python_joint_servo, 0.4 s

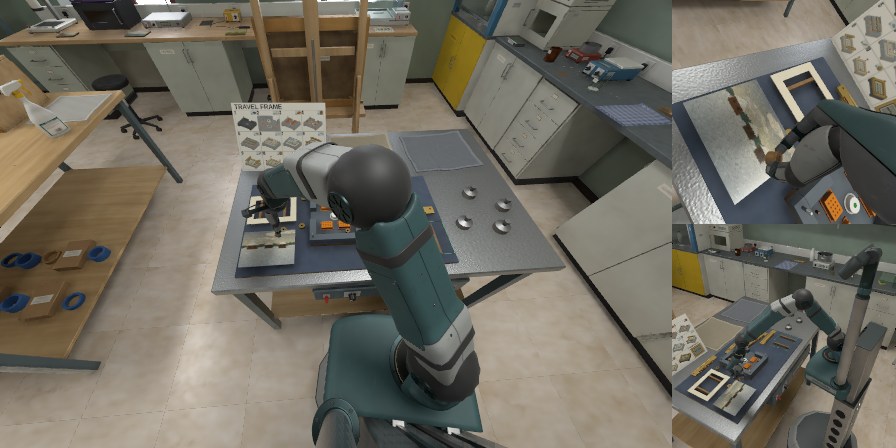R joints -48 33 98 33 17, 403 421 138, -36 -14 -92, 77 52 -38, 6, tips 15 31 124, 16 59 126, 7 45 63. Torso joints 690. Base. Head 6 55. Camera 12 181 771, 57 6 -82, 10 -99 0
arm.servo_j([-0.843, 0.578, 1.713, 0.584, 0.290])
arm.gripper.move(0.006)
arm.move_thumb(0.015, 0.031, 0.124)
arm.move_index(0.016, 0.059, 0.126)
arm.move_middle(0.007, 0.045, 0.063)
torso.move(0.690)
base.move(0.000, 0.000, 0.000)
head.move(0.105, 0.960)

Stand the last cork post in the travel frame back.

arm.servo_j([-0.761, 0.657, 1.594, 0.854, 0.736])
arm.gripper.move(0.000)
arm.move_thumb(0.016, 0.039, 0.122)
arm.move_index(0.017, 0.051, 0.124)
